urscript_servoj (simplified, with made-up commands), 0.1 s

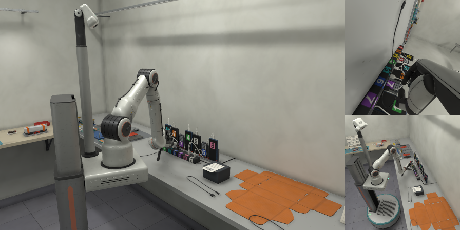R joints -41 48 124 9 -83 -50, 534 458 879, 90 30 -31, -29 95 6, 3, tips 24 49 154, 25 85 156, 9 62 105, -14 57 94, -30 55 84. Torso joints 578. Base. Camera -144 -1293 1538, 35 91 -24, 93 -36 -1
servoj([-0.7228, 0.8331, 2.1698, 0.1521, -1.4514, -0.8748])
rq_move(249)
set_thumb([0.024, 0.049, 0.154])
set_index([0.025, 0.085, 0.156])
set_middle([0.009, 0.062, 0.105])
set_ring([-0.014, 0.057, 0.094])
set_little([-0.030, 0.055, 0.084])
set_torso([0.578])
set_base([0.000, 0.000, 0.0000])

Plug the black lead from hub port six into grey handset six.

servoj([-0.7075, 0.7238, 2.2086, 0.0100, -1.2601, -0.7133])
set_thumb([0.025, 0.049, 0.155])
set_index([0.025, 0.084, 0.157])
set_little([-0.030, 0.056, 0.084])
